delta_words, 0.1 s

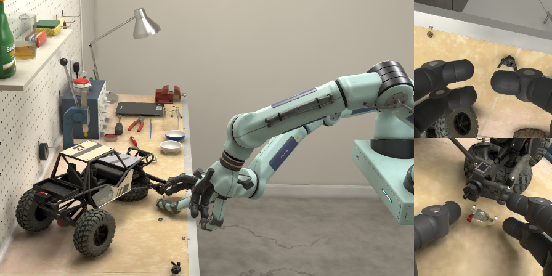R -92 830 1634, -90 33 29, 21 -26 94, 49, tips 0 -36 177, 15 35 178, -15 35 178. L 15 741 1323, -38 93 1, 28 13 -95, 15, tips 0 20 159, 15 -18 160, -15 -18 160. Camera 860, 2 36 93, 100 -4 0

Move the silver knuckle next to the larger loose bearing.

R left 10 down 1 away 3 tipaway 0 open 1t500500500 L right 0 open 1t500500500i500499500m500499500
